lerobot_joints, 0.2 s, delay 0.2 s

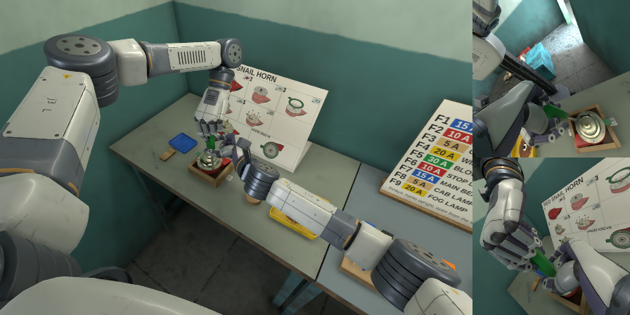R joints 52 -1 -81 77 -6 -26 139, 535 297 164, -2 95 -31, 100 2 0, 21, tips 15 21 124, 15 72 125, 6 44 74, -10 40 66, -22 40 60. L joints 96 38 -108 67 118 -112 -150, 533 303 207, 0 0 -100, 100 2 0, 11, tips 15 -28 124, 15 -64 125, 7 -45 62, -10 -43 56, -22 -42 51. Torso joints 776. Base. Head 24 48. Camera 122 32 646, 61 27 -74, 41 -91 0
{"right_j1.pos": 51.6, "right_j2.pos": -0.9, "right_j3.pos": -81.1, "right_j4.pos": 77.1, "right_j5.pos": -6.5, "right_j6.pos": -25.9, "right_j7.pos": 139.1, "right_grip.pos": 22, "right_thumb_x.pos": 14.8, "right_thumb_y.pos": 21.4, "right_thumb_z.pos": 124.2, "right_index_x.pos": 15.2, "right_index_y.pos": 72.1, "right_index_z.pos": 125.3, "right_middle_x.pos": 6.4, "right_middle_y.pos": 43.7, "right_middle_z.pos": 73.9, "right_ring_x.pos": -10.0, "right_ring_y.pos": 40.4, "right_ring_z.pos": 66.1, "right_little_x.pos": -21.5, "right_little_y.pos": 39.5, "right_little_z.pos": 59.6, "left_j1.pos": 96.1, "left_j2.pos": 37.6, "left_j3.pos": -108.2, "left_j4.pos": 66.6, "left_j5.pos": 118.5, "left_j6.pos": -111.5, "left_j7.pos": -150.0, "left_grip.pos": 12, "left_thumb_x.pos": 15.2, "left_thumb_y.pos": -28.0, "left_thumb_z.pos": 124.1, "left_index_x.pos": 15.3, "left_index_y.pos": -64.0, "left_index_z.pos": 125.3, "left_middle_x.pos": 6.8, "left_middle_y.pos": -44.6, "left_middle_z.pos": 62.3, "left_ring_x.pos": -9.9, "left_ring_y.pos": -42.9, "left_ring_z.pos": 56.3, "left_little_x.pos": -21.8, "left_little_y.pos": -41.6, "left_little_z.pos": 51.2, "t1.pos": 775.8, "forward.pos": 0.0, "left.pos": 0.0, "turn_left.pos": 0.0, "pan.pos": 24.0, "tilt.pos": 48.0}

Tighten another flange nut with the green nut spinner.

{"right_j1.pos": 51.6, "right_j2.pos": -0.9, "right_j3.pos": -81.1, "right_j4.pos": 77.1, "right_j5.pos": -6.5, "right_j6.pos": -25.9, "right_j7.pos": 139.1, "right_grip.pos": 11, "right_thumb_x.pos": 14.8, "right_thumb_y.pos": 29.0, "right_thumb_z.pos": 124.2, "right_index_x.pos": 14.7, "right_index_y.pos": 64.2, "right_index_z.pos": 125.3, "right_middle_x.pos": 6.4, "right_middle_y.pos": 43.8, "right_middle_z.pos": 74.1, "right_ring_x.pos": -10.0, "right_ring_y.pos": 40.4, "right_ring_z.pos": 66.2, "right_little_x.pos": -21.3, "right_little_y.pos": 39.5, "right_little_z.pos": 59.6, "left_j1.pos": 96.2, "left_j2.pos": 37.6, "left_j3.pos": -108.2, "left_j4.pos": 66.6, "left_j5.pos": 118.4, "left_j6.pos": -111.5, "left_j7.pos": -149.9, "left_grip.pos": 22, "left_thumb_x.pos": 15.1, "left_thumb_y.pos": -20.8, "left_thumb_z.pos": 124.4, "left_index_x.pos": 15.0, "left_index_y.pos": -72.3, "left_index_z.pos": 125.7, "left_middle_x.pos": 6.8, "left_middle_y.pos": -44.6, "left_middle_z.pos": 63.3, "left_ring_x.pos": -9.9, "left_ring_y.pos": -42.9, "left_ring_z.pos": 57.3, "left_little_x.pos": -21.3, "left_little_y.pos": -41.2, "left_little_z.pos": 51.5, "t1.pos": 775.9, "forward.pos": 0.0, "left.pos": 0.0, "turn_left.pos": 0.0, "pan.pos": 23.9, "tilt.pos": 48.0}
